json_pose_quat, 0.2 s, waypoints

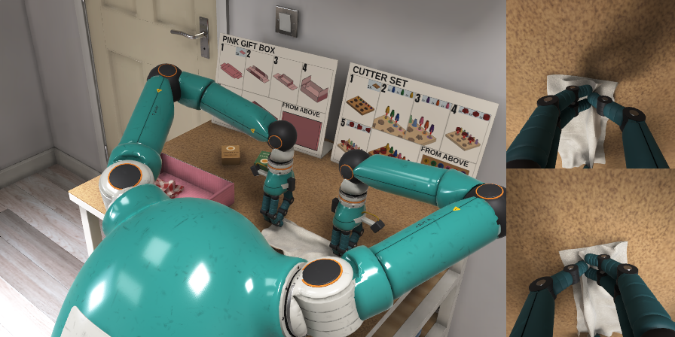R 433 -87 35, -2 0 -100, -100 5 2, 0, tips 0 -12 143, 12 -1 144, -12 -2 145. L 444 113 35, -1 0 -100, 100 -4 -1, 0, tips 0 4 142, 12 -6 145, -12 -6 145. Base. Camera -496 -550 897, 67 53 -53, 62 -78 0
{"right": {"position": [0.433, -0.087, 0.035], "rotation": [0.006, 0.688, -0.726, -0.005], "gripper": 0.000, "thumb": [0.000, -0.012, 0.143], "index": [0.012, -0.001, 0.144], "middle": [-0.012, -0.002, 0.145]}, "left": {"position": [0.444, 0.113, 0.035], "rotation": [0.003, -0.722, -0.692, 0.004], "gripper": 0.000, "thumb": [0.000, 0.004, 0.142], "index": [0.012, -0.006, 0.145], "middle": [-0.012, -0.006, 0.145]}, "base": [0.000, 0.000, 0.000]}

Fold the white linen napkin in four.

{"right": {"position": [0.435, -0.087, 0.023], "rotation": [0.005, 0.688, -0.726, -0.005], "thumb": [0.000, -0.002, 0.138], "index": [0.012, -0.008, 0.141], "middle": [-0.012, -0.011, 0.140]}, "left": {"position": [0.446, 0.113, 0.022], "rotation": [0.002, -0.722, -0.692, 0.003], "thumb": [0.000, -0.004, 0.138], "index": [0.012, 0.002, 0.141], "middle": [-0.012, 0.002, 0.141]}, "base": [0.000, 0.001, 0.001]}
